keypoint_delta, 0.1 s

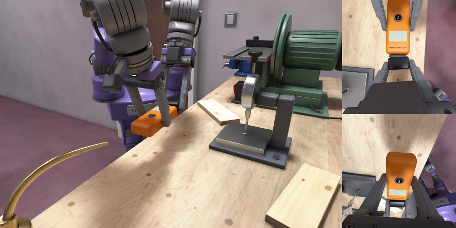R -41 212 469, 17 94 30, -88 1 47, 51. L -1 208 553, -14 91 -39, -93 2 37, 42. Camera 328, -1 39 92, 100 2 0

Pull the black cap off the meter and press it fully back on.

R500500500491499505509499495 L500503499509500497491501504
